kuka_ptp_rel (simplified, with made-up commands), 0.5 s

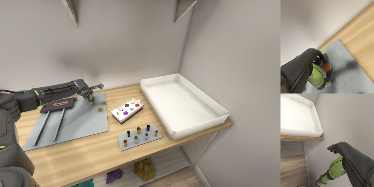R joints 90 82 -61 133 -99 87 -130, 379 -302 242, 0 0 -100, 100 0 0, 96, tips 15 -12 123, 21 106 124, 4 106 125, -13 107 122, -28 104 102. L joints 82 73 -100 78 57 -50 62, 520 570 16, -1 1 -100, -76 -64 0, 13, tips 18 -27 107, 18 -65 108, 6 -44 69, -10 -40 61, -21 -39 55. Torso joints 343. Base. Camera 101 35 545, 73 31 -61, 39 -92 0

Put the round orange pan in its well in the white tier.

R: PTP_REL {A1 -0.13, A2 0.02, A3 -0.09, A4 0.05, A5 -0.15, A6 -0.13, A7 0.05}
L: PTP_REL {A1 4.46, A2 0.25, A3 1.10, A4 14.37, A5 1.61, A6 -2.77, A7 -7.70}
L: GRIP(11.0)
L: SET_thumb({thumb_x -0.5, thumb_y 1.2, thumb_z 0.6})
L: SET_index({index_x -0.8, index_y -1.0, index_z 0.7})
L: SET_middle({middle_x 0.0, middle_y 0.0, middle_z -2.7})
L: SET_ring({ring_x 0.1, ring_y -0.4, ring_z -2.3})
L: SET_little({little_x -0.5, little_y -1.1, little_z -1.2})
SET_torso({t1 0.9})
